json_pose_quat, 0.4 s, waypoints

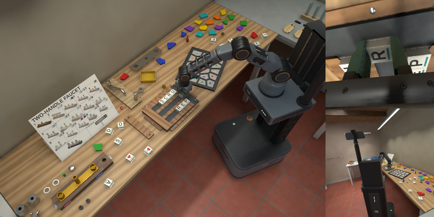R 572 -195 32, 0 0 -100, -43 90 0, 33. Base. Camera 1080 772 1419, -20 -54 -82, -93 37 -1
{"arm": {"position": [0.572, -0.195, 0.032], "rotation": [0.001, 0.218, -0.976, 0.001], "gripper": 0.033}, "base": [0.000, 0.000, 0.000]}

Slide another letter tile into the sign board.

{"arm": {"position": [0.596, -0.183, 0.031], "rotation": [-0.002, 0.218, -0.976, 0.003], "gripper": 0.045}}
